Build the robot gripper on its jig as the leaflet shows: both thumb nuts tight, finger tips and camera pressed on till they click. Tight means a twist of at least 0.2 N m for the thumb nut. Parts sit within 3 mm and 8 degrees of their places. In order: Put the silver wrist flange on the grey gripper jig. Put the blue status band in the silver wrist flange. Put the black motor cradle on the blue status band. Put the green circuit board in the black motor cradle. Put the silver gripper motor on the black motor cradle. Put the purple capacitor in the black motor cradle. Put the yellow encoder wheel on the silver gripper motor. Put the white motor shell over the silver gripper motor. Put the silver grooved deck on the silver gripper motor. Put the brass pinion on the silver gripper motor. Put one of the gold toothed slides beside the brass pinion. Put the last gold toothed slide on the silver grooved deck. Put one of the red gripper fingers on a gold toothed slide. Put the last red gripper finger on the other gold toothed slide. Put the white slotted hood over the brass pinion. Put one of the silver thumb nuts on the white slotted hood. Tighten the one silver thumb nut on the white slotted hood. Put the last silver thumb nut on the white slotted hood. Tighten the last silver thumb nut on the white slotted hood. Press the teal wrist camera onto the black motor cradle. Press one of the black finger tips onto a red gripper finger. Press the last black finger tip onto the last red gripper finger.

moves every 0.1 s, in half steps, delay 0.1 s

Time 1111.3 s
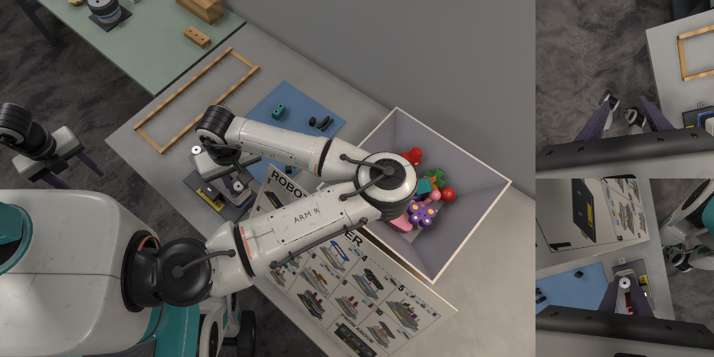C565 R467698337500600500402500480024e533623303 L368698344500600500576500565070e297607338

R500502500500560500500
hold
hold
R500502500500500500500
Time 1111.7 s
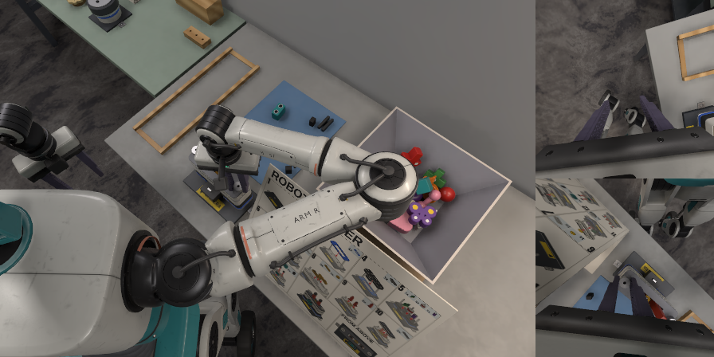C565 R467698337500600500401500516032e533623303 L368698344500600500576500565070e297607338

hold
hold
hold
R500498500500456500500
R500498500500412500500e500496500
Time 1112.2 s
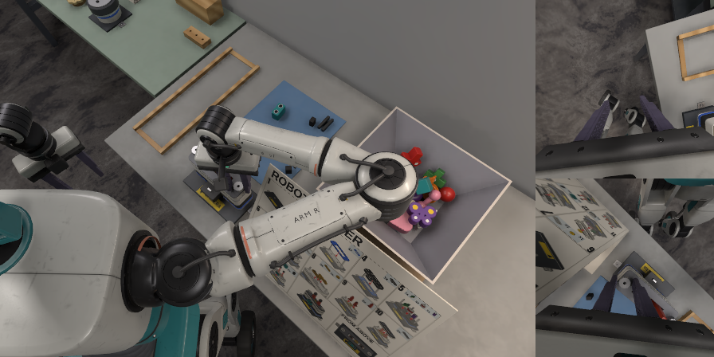C565 R467698337500600500400500503035e533623303 L368698344500600500576500565070e297607338

R500500500500398500500
R500500500500398500500
R500500500500398500500
R500500500500396500500e503496497
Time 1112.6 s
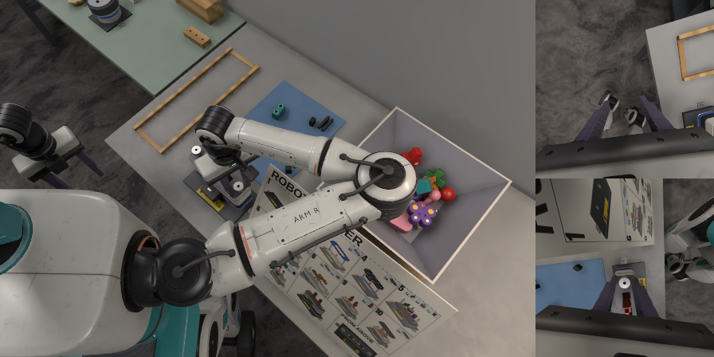C565 R467698337500600500427500431035e533623303 L368698344500600500576500565070e297607338

R500502500500396500500
R500500500500398500500
R500500500498398499500
R500500500498404499482e502494501
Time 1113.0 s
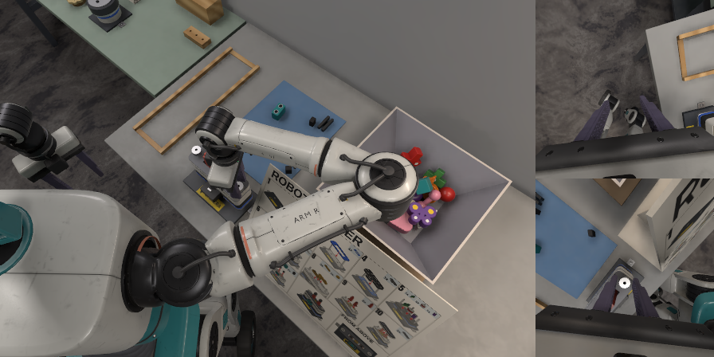C565 R467698337501600500498500400035e533623303 L368698344500600500576500565070e297607338

R500500500500440500500
R500500500500480500500
hold
R500500500500508500500
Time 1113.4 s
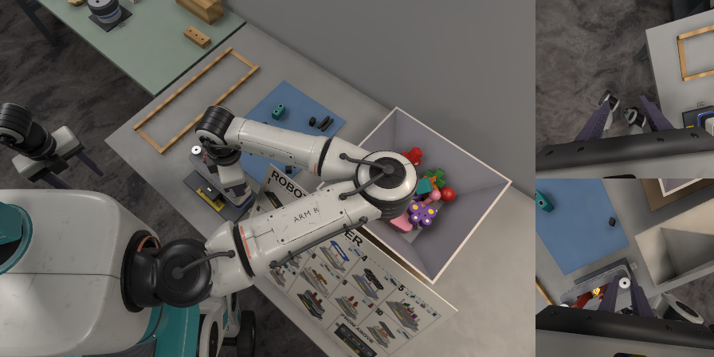C565 R467698337501600500524500403025e533622303 L368698344500600500576500565070e297607338

R500500500500544500500
R500500500500582500490
R500500500500600500500
R500500500500604500500
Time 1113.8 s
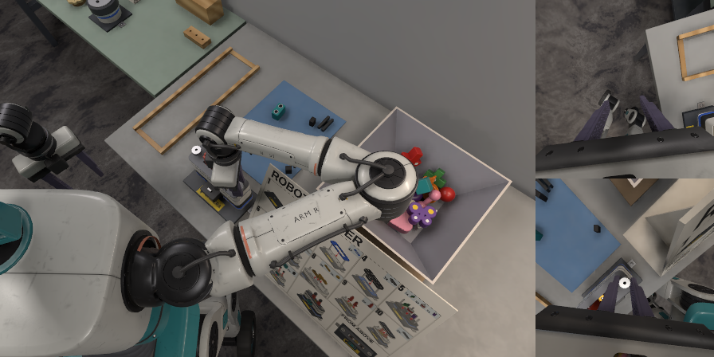C565 R467698337501600500473500404025e533623303 L368698344500600500576500565070e297607338

R500500500500604500500e503496497
R500500500502602501500
R500500500502590501500
R500500500500576500500
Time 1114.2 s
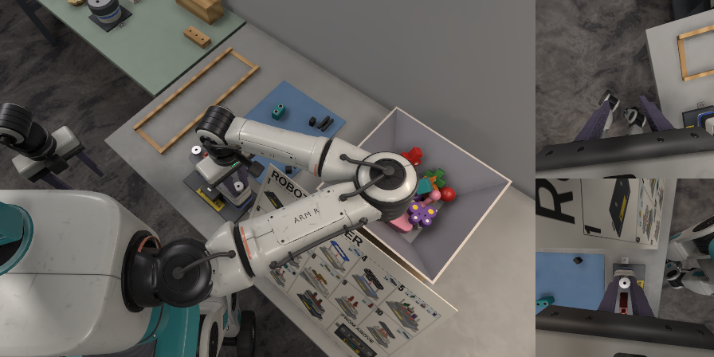C565 R467698337500600500415500447025e534623303 L368698344500600500576500565070e297607338

R500500500500562500500
R499500502500548500500
R500500500500528500500
hold
